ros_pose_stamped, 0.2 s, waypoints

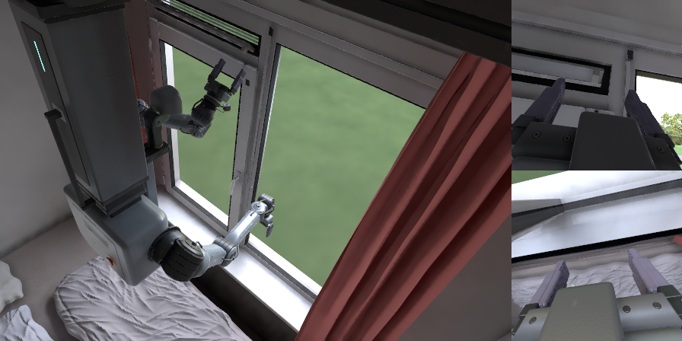R 626 -159 385, 0 0 -100, 0 -100 0, 94. L 580 73 1208, 71 0 70, 0 -100 0, 94. Camera -315 -695 1802, 61 40 -68, 63 -77 11
right_pose: {position: {x: 0.6261, y: -0.1589, z: 0.3850}, orientation: {x: -1.000, y: 0.000, z: 0.000, w: 0.000}}
right_gripper: {position: 0.0940}
left_pose: {position: {x: 0.5802, y: 0.0727, z: 1.2076}, orientation: {x: 0.385, y: 0.000, z: 0.923, w: 0.000}}
left_gripper: {position: 0.0940}

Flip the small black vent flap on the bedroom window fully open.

right_pose: {position: {x: 0.6262, y: -0.1589, z: 0.3850}, orientation: {x: -1.000, y: 0.000, z: 0.000, w: 0.000}}
left_pose: {position: {x: 0.5523, y: 0.0729, z: 1.1938}, orientation: {x: 0.415, y: 0.000, z: 0.910, w: 0.000}}
